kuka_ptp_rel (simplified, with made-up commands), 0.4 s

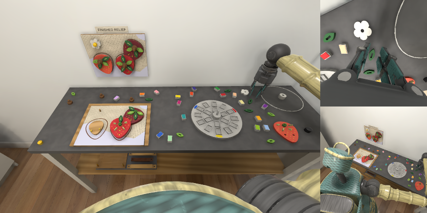R joints 145 102 44 100 80 100 -121, 515 -778 57, -1 0 -100, -85 -53 0, 29. Torso joints 561. Base. Head -22 46. Camera 125 -50 612, 64 -25 -72, -37 -93 -1

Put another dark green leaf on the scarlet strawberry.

PTP_REL {A1 -0.26, A2 0.12, A3 -0.51, A4 -0.14, A5 -0.17, A6 -0.78, A7 -0.14}
